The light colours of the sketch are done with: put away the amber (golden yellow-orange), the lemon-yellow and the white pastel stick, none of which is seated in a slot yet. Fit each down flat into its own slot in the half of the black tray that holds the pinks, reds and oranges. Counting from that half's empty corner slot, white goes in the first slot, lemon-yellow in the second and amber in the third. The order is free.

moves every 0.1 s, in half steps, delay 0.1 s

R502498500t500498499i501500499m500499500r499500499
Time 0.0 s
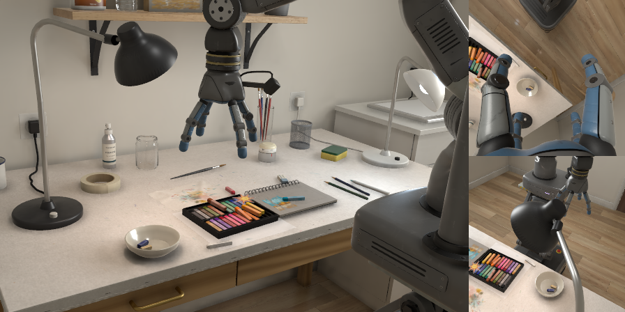C518 R496567468500600499416500446126t500427623i572500623m500572623r428500623e561491454

Rt500486492i513500493m500496501r487500493
Rt500478485i515500492m500484505r487500493
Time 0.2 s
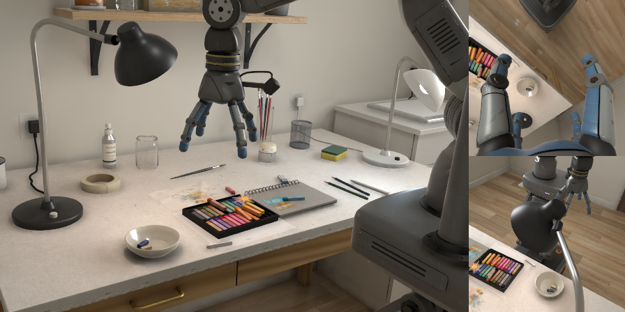C518 R496567468500600499416500446126t500426622i573500623m500572623r427500623e561491454

R504496500t500479484i515500491m500484504
Ri514500490m500484503
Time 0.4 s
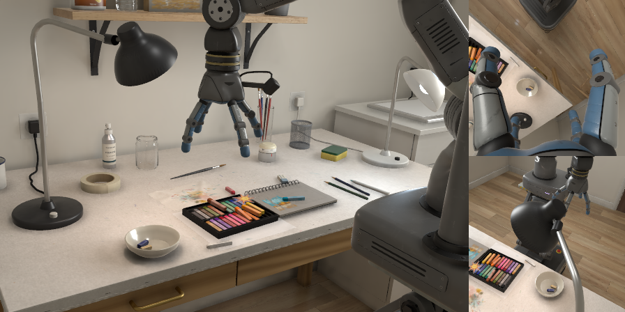C518 R496567468500600499416500446126t500410613i584500617m500564626r417500618e561491454

Ri512500490m500484502r498500499
Rm500484501
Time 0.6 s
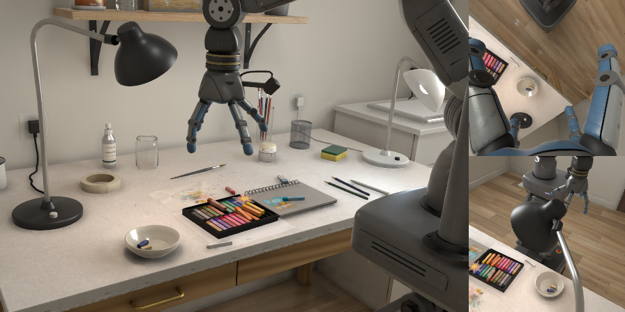C518 R496567468500600499416500446126t500403606i592500612m500554628r415500617e561491454

Rm500484500
Ri502500498m500484499
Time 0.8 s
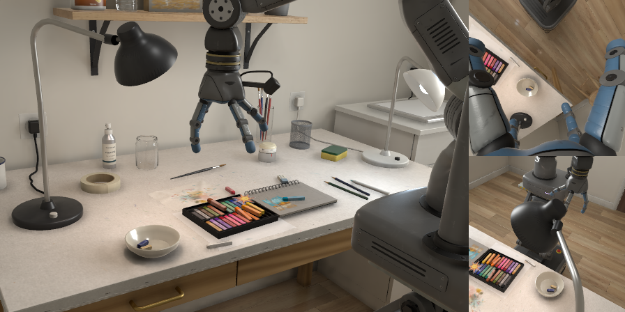C518 R496567468500600499416500446126t500403606i596500608m500544629r414500616e561491454

Rm500484498
Rm500484497
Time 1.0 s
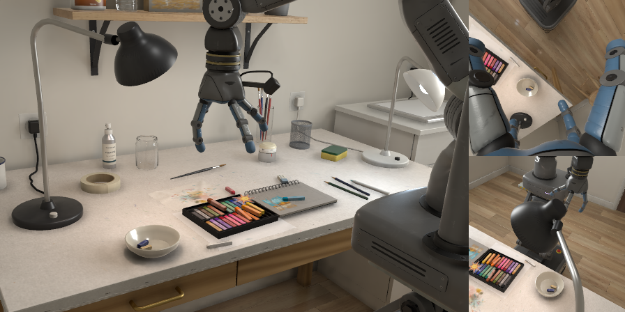C518 R496567468500600499416500446118t500403606i596500608m500535628r414500616e561491454

Rm500485496
Rm500485495
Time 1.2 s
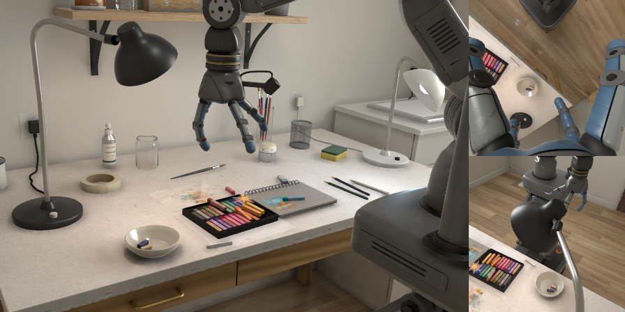C518 R496567468500600499416500446109t500403606i596500608m500525626r414500616e561491454

Rm500487495
Rm500488496
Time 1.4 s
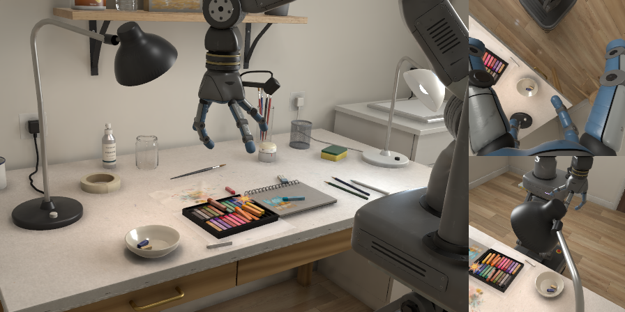C518 R496567468500600499416500446100t500403606i596500608m500516623r414500616e561491454

Rm500490497
R506496499m500490496
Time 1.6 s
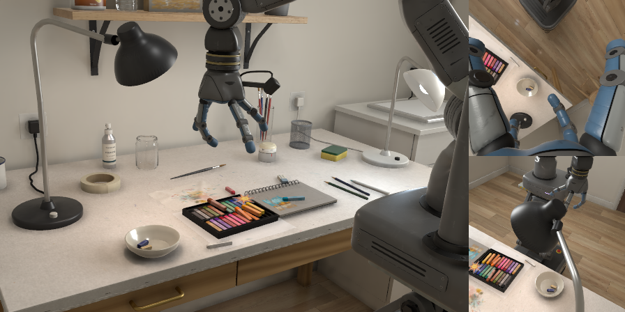C518 R496567468500600499416500446093t500403606i596500608m500510621r414500616e561491454

Rm500490496
hold
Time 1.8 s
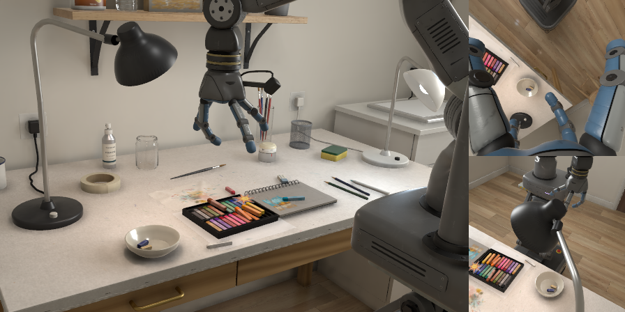C518 R496567468500600499416500446087t500403606i596500608m500504619r414500616e561491454

hold
R507506511m500498499
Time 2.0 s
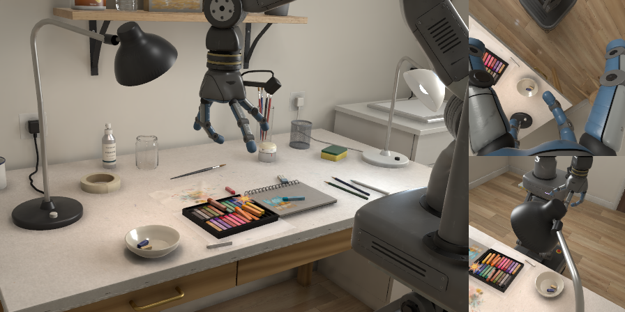C518 R496567468500600499416500446083t500403606i596500608m500499617r414500616e561490454

R512516525500498500500
R518524538
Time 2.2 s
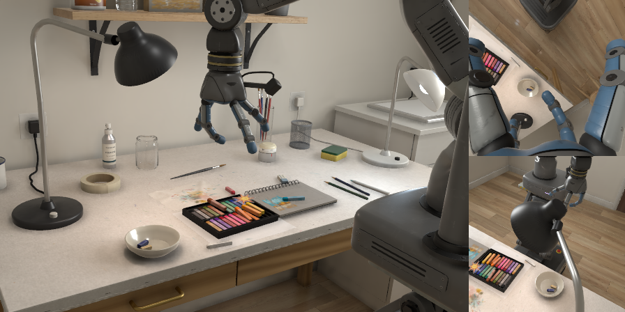C518 R497568470500600499416500446082t500403606i596500608m500499617r414500616e561490455

R521532548502496502500
R526542560502496502500
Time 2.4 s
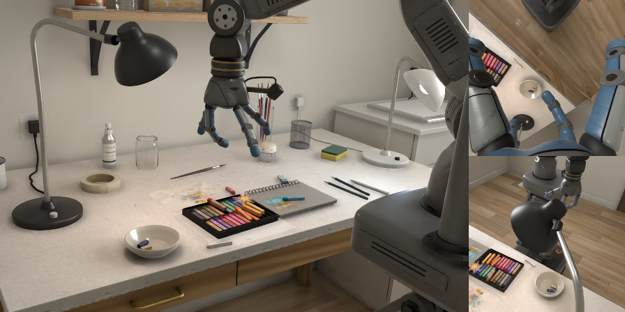C518 R498571474500600499416500445082t500403606i596500608m500498616r414500616e561491456

R529548570502496502500
R532554579502494502500
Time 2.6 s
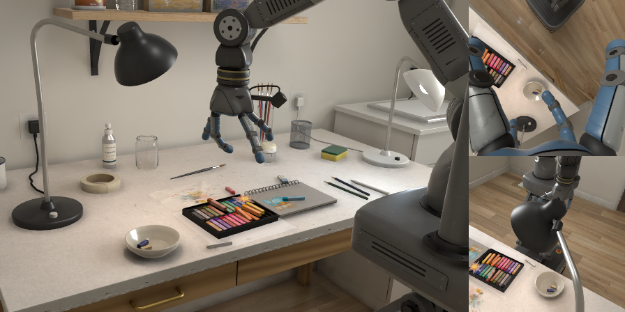C518 R501576481499600500417500444082t500403606i596500608m500498616r414500616e562491459

R534558583502494500500
R537562589502494500500
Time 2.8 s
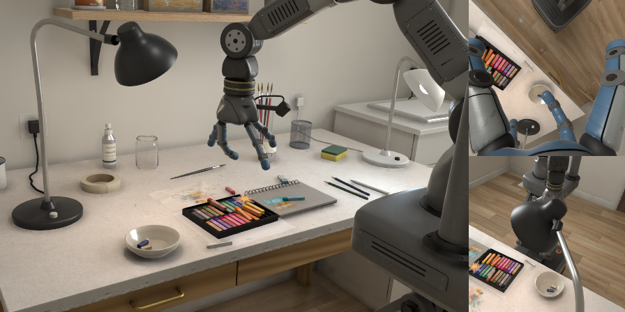C518 R504582490499600500419499442082t500403606i596500608m500498616r414500616e561493463

R537566591502494502500
R537568593502494502500
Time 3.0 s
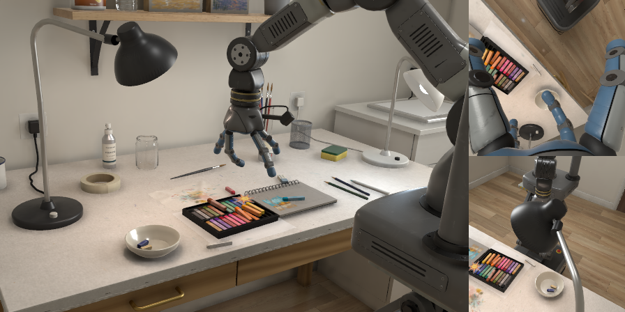C518 R508590500499600501420500440082t500403606i596500608m500498616r414500616e560495468

R537568593502494502500
R537568591504494502500
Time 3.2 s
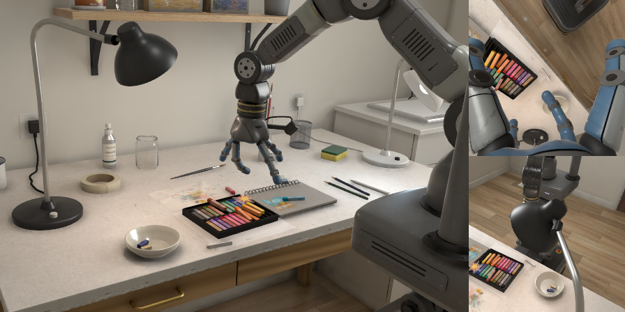C518 R512598510499600501421499438082t500403606i596500608m500498616r414500616e559499474

R535568589504494502500
R532566583502494502500
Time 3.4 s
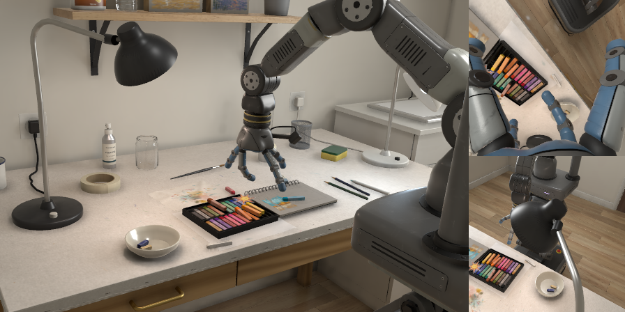C518 R516605520498600502423500436082t500403606i596500608m500498616r414500616e559505481

R529564578502496502500
R527560570504496502500
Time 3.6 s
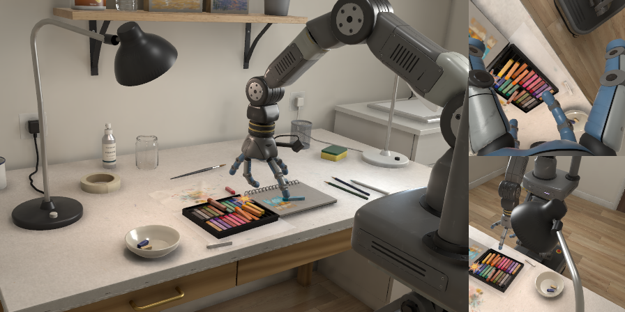C518 R519613529497600502424499435082t500403606i596500608m500498616r414500616e559511487

R524554560504496502500
R521548548
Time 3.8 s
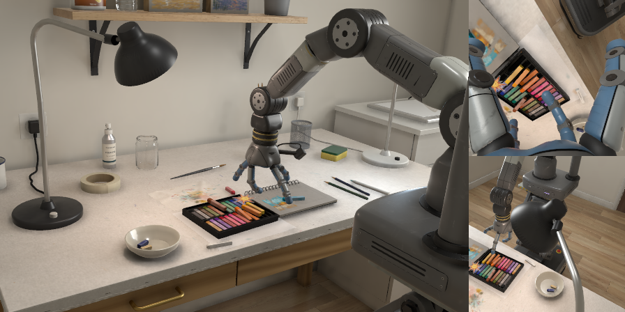C518 R522619536497600503425500434082t500403606i596500608m500498616r414500616e559517492

R516542537502498502500
R510530521
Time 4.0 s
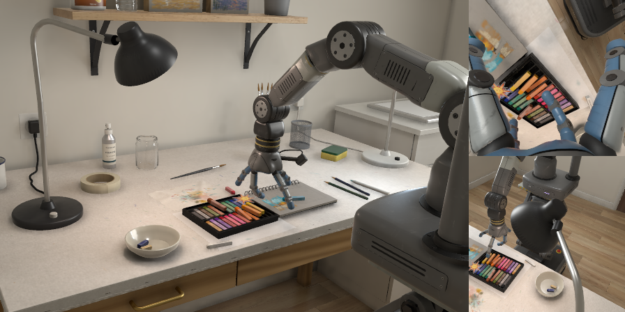C518 R524625541497600503426500433082t500403606i596500608m500498616r414500616e560523496

R505520510
R502508504
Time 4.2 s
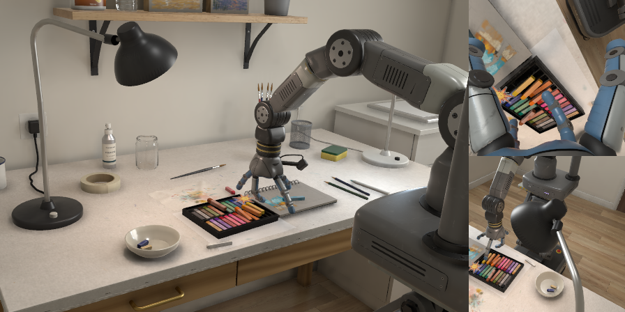C518 R525628543496600503426500432082t500403606i596500608m500498616r414500616e560527498

R502500500500500500500
hold
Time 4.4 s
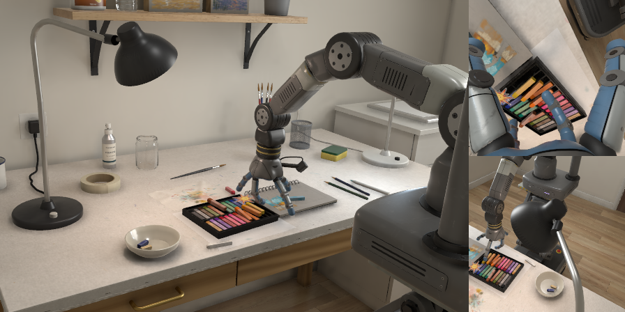C518 R525629543496600504426500433082t500403606i596500608m500498616r414500616e560529498

hold
R502498500
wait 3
R504510504498500498500
R507522507
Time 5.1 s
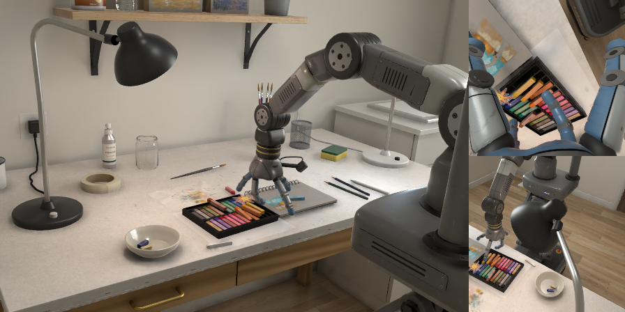C518 R525629543496600503426500432082t500403606i596500608m500498616r414500616e560529498

R507528505498500498500
R504526502
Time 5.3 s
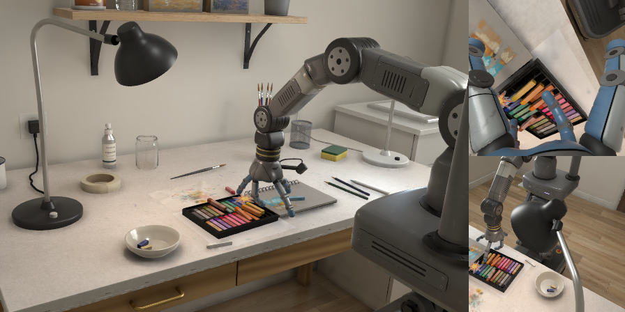C518 R525631544497600502426500432082t500403606i596500608m500498616r414500616e560532499

R504522500
R502518500
